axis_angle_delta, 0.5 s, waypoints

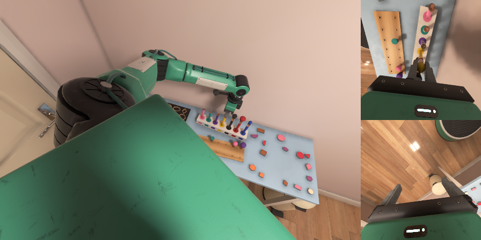R 409 -560 254, 0 0 -100, 0 100 0, 110. L 601 288 164, -1 1 -100, 89 46 0, 19. Base. Head 52 57. Camera 98 54 863, 33 43 -84, 79 -62 0

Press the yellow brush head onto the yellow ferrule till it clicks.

right position: 0.0 0.0 0.0
left position: 0.0 -0.1 -1.9; rotation: -0.14 -0.44 0.89 0.8; gripper: 0.0
base: 0.0 -0.1 0.0
